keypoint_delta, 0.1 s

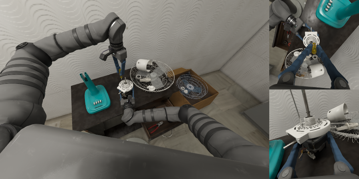R -68 597 433, -13 11 99, 99 3 13, 92. L -90 404 427, -2 100 -1, -68 0 73, 13. Camera 942, 0 81 58, 100 0 0

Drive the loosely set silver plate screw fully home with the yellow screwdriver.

R500501500510500501490500499 L501505499512500495487500509
